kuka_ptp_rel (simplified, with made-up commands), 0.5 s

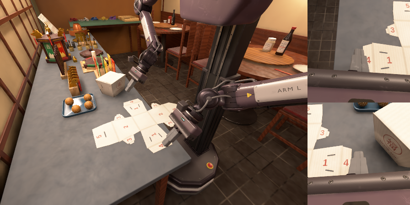R joints 17 60 -95 113 42 -42 -124, 352 -203 822, 68 5 -73, 7 -100 0, 0. L joints 17 57 -95 112 44 -44 -125, 352 191 821, 68 -4 -73, -7 -100 -1, 0. Torso joints 842. Base. Camera 544 431 1237, -39 -69 -61, -88 48 2

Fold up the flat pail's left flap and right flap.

R: PTP_REL {A1 0.11, A2 0.23, A3 -0.18, A4 0.35, A5 0.17, A6 -0.09, A7 -0.12}
L: PTP_REL {A1 0.15, A2 0.18, A3 -0.12, A4 0.32, A5 0.08, A6 -0.15, A7 -0.08}
L: GRIP(0.5)
SET_torso({t1 -19.1})
